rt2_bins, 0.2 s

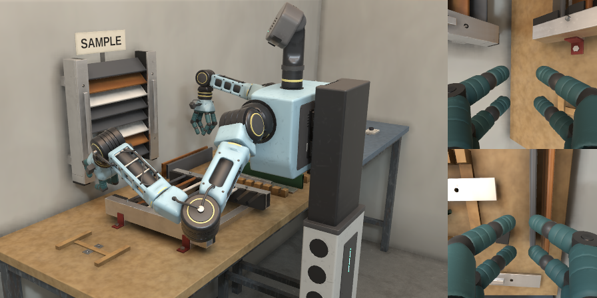R 608 -315 153, -2 10 -99, 100 -1 -2, 12, tips 19 -14 131, 19 14 131, -19 14 131, -19 -14 131. L 458 385 190, 64 -40 -65, -71 -1 -70, 26, tips 19 21 131, 19 -21 131, -19 -21 131, -19 21 131. Base. Camera -601 1305 694, 54 -79 -29, -82 -57 1

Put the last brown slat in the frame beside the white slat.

0 133 124 124 123 128 129 228 128 128 128 128 128 128 128 128 128 128 128 128 128 128 128 128 128 128 196 128 128 128 128 128 128 128 128 128 128 128 128 128 128 128
